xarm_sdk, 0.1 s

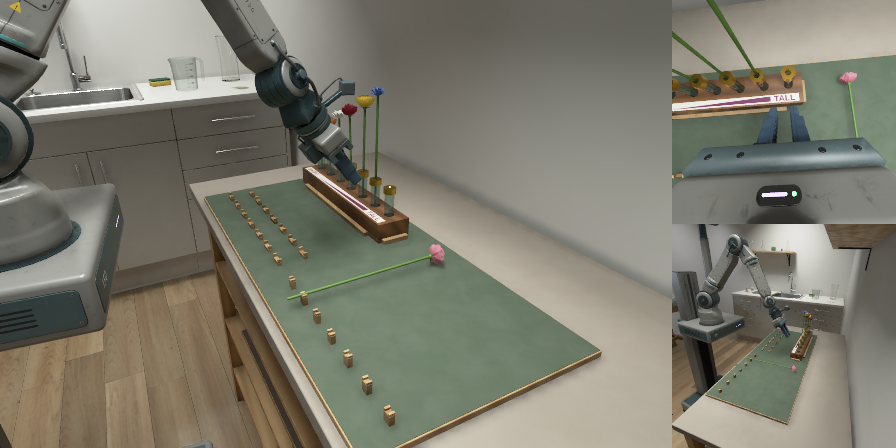R 601 93 972, 56 7 -83, 12 -99 0, 17. Base. Camera 312 -679 1273, 28 85 -44, 95 -32 -2
arm.set_servo_cartesian([600.5, 93.5, 972.1, 179.9, -34.4, 6.9])
arm.set_gripper_position(132)
base.move(0.0, 0.0, 0.0)

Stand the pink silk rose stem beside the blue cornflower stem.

arm.set_servo_cartesian([594.3, 75.9, 969.7, 179.9, -28.0, 6.9])
base.move(-0.1, 0.0, 0.0)
